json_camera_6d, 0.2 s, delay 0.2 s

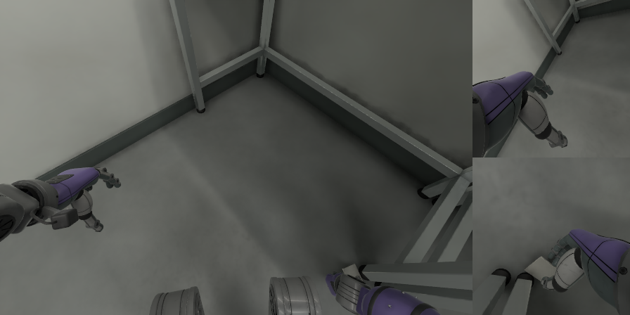R 394 422 670, 78 5 62, -54 54 64, 35, tips 15 24 124, 21 80 126, 6 68 124, -10 40 66. L -287 101 427, 1 62 78, 10 78 -62, 86, tips 15 3 124, 24 -97 126, 7 -97 125, -10 -40 66. Base. Head -6 60. Camera 863, 0 -50 -87
{"right": {"position": [0.394, 0.422, 0.670], "rotation": [0.304, 0.838, -0.453, -0.543, 0.543, 0.641], "gripper": 0.035, "thumb": [0.015, 0.024, 0.124], "index": [0.021, 0.080, 0.126], "middle": [0.006, 0.068, 0.124], "ring": [-0.010, 0.040, 0.066]}, "left": {"position": [-0.287, 0.101, 0.427], "rotation": [0.995, -0.086, 0.053, 0.100, 0.779, -0.619], "gripper": 0.086, "thumb": [0.015, 0.003, 0.124], "index": [0.024, -0.097, 0.126], "middle": [0.007, -0.097, 0.125], "ring": [-0.010, -0.040, 0.066]}, "base": [0.000, 0.000, 0.000], "head": [-0.101, 1.050]}

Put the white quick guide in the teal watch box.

{"right": {"position": [0.395, 0.423, 0.671], "rotation": [0.366, 0.839, -0.402, -0.535, 0.544, 0.646], "gripper": 0.036, "thumb": [0.015, 0.024, 0.124], "index": [0.021, 0.080, 0.126], "middle": [0.006, 0.070, 0.125], "ring": [-0.010, 0.040, 0.067]}, "left": {"position": [-0.287, 0.101, 0.427], "rotation": [0.995, -0.086, 0.053, 0.100, 0.779, -0.619], "gripper": 0.086, "thumb": [0.015, 0.004, 0.124], "index": [0.024, -0.096, 0.126], "middle": [0.007, -0.097, 0.125], "ring": [-0.010, -0.040, 0.066]}, "base": [0.000, 0.000, 0.000], "head": [-0.101, 1.050]}
